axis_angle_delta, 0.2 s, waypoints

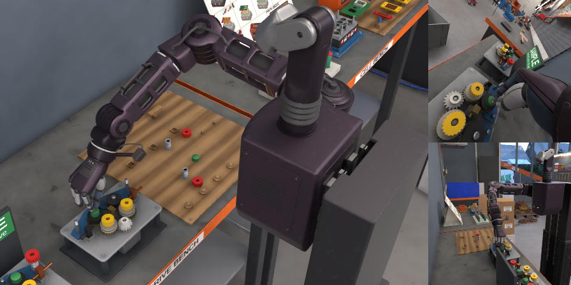R 437 144 1006, 0 1 -100, 5 100 1, 0, tips 13 33 104, 14 44 106, 6 36 63, -8 34 55, -18 33 50. Base. Camera -275 717 1990, 42 -61 -67, -81 -59 3

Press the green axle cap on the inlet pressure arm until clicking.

position: 0.0 0.0 -1.0; gripper: 0.1; thumb: 0.0 0.8 -0.3; index: 0.1 -1.0 -0.4; middle: 0.0 0.0 -0.2; ring: 0.0 0.0 -0.2; little: 0.0 0.1 -0.1
base: 0.0 0.0 0.0
